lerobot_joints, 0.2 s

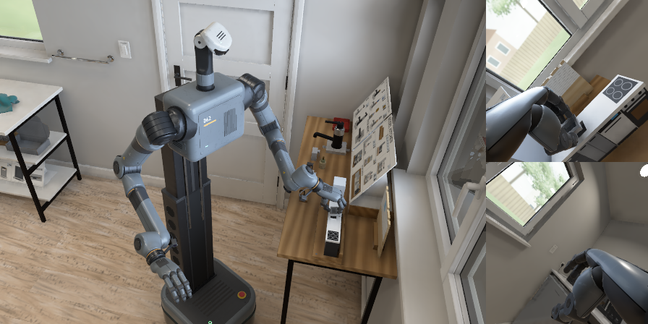R joints -42 14 8 114 -6 8 26, 401 -441 1074, 70 -13 -70, 69 -13 71, 63, tips 17 7 124, 27 86 125, 6 86 125, -16 86 121. L joints -8 34 -31 106 -27 -68 73, 490 312 997, 12 25 -96, -87 -44 -23, 26, tips 17 -24 123, 25 -67 124, 6 -66 125, -14 -43 56. Torso joints 904. Base. Camera 1099 -911 2240, -54 58 -61, 72 69 2
{"right_j1.pos": -41.7, "right_j2.pos": 13.5, "right_j3.pos": 7.6, "right_j4.pos": 113.7, "right_j5.pos": -6.5, "right_j6.pos": 7.8, "right_j7.pos": 25.9, "right_grip.pos": 66, "right_thumb_x.pos": 17.0, "right_thumb_y.pos": 6.6, "right_thumb_z.pos": 123.6, "right_index_x.pos": 27.1, "right_index_y.pos": 86.0, "right_index_z.pos": 124.6, "right_middle_x.pos": 5.6, "right_middle_y.pos": 86.3, "right_middle_z.pos": 124.7, "right_ring_x.pos": -16.1, "right_ring_y.pos": 86.1, "right_ring_z.pos": 121.0, "left_j1.pos": -7.8, "left_j2.pos": 34.4, "left_j3.pos": -31.5, "left_j4.pos": 105.7, "left_j5.pos": -27.0, "left_j6.pos": -68.2, "left_j7.pos": 72.6, "left_grip.pos": 27, "left_thumb_x.pos": 16.8, "left_thumb_y.pos": -24.0, "left_thumb_z.pos": 123.2, "left_index_x.pos": 25.3, "left_index_y.pos": -66.8, "left_index_z.pos": 124.5, "left_middle_x.pos": 5.6, "left_middle_y.pos": -65.8, "left_middle_z.pos": 124.9, "left_ring_x.pos": -13.6, "left_ring_y.pos": -43.3, "left_ring_z.pos": 55.9, "t1.pos": 904.2, "forward.pos": 0.0, "left.pos": 0.0, "turn_left.pos": 0.0}

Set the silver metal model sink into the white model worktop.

{"right_j1.pos": -41.7, "right_j2.pos": 13.5, "right_j3.pos": 7.6, "right_j4.pos": 113.6, "right_j5.pos": -6.5, "right_j6.pos": 7.7, "right_j7.pos": 25.9, "right_grip.pos": 66, "right_thumb_x.pos": 16.9, "right_thumb_y.pos": 6.4, "right_thumb_z.pos": 123.6, "right_index_x.pos": 27.4, "right_index_y.pos": 85.6, "right_index_z.pos": 124.6, "right_middle_x.pos": 5.6, "right_middle_y.pos": 86.5, "right_middle_z.pos": 124.8, "right_ring_x.pos": -16.4, "right_ring_y.pos": 86.0, "right_ring_z.pos": 120.9, "left_j1.pos": -7.9, "left_j2.pos": 34.1, "left_j3.pos": -31.8, "left_j4.pos": 104.7, "left_j5.pos": -28.3, "left_j6.pos": -67.4, "left_j7.pos": 73.6, "left_grip.pos": 11, "left_thumb_x.pos": 18.8, "left_thumb_y.pos": -33.0, "left_thumb_z.pos": 121.2, "left_index_x.pos": 25.3, "left_index_y.pos": -63.5, "left_index_z.pos": 123.5, "left_middle_x.pos": 5.6, "left_middle_y.pos": -59.9, "left_middle_z.pos": 122.4, "left_ring_x.pos": -13.4, "left_ring_y.pos": -43.4, "left_ring_z.pos": 55.9, "t1.pos": 904.2, "forward.pos": -0.1, "left.pos": 0.0, "turn_left.pos": 0.0}
